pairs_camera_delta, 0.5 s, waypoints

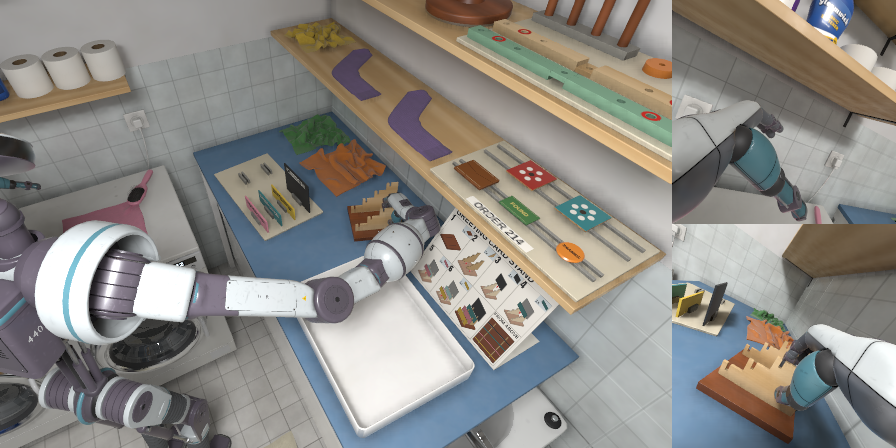R 200 -28 1548, -16 37 91, -21 -92 34, 33, tips 21 40 154, 30 93 154, 6 93 154. L -1072 -181 1434, 58 -27 77, 63 75 -21, 119, tips 21 14 152, 30 -130 154, 6 -130 154. Base. Camera 1201, 0 -69 -72

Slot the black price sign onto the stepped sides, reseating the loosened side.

R: position x=-39 y=-52 z=-45 rotation rx=+1.0 ry=+2.7 rz=+8.0 grip=-1 thumb thumb_x=+0 thumb_y=+0 thumb_z=+0 middle middle_x=+0 middle_y=+0 middle_z=+0 | L: position x=+0 y=+0 z=+0 thumb thumb_x=+0 thumb_y=+0 thumb_z=+0 index index_x=+0 index_y=+0 index_z=+0 middle middle_x=+0 middle_y=+0 middle_z=+0
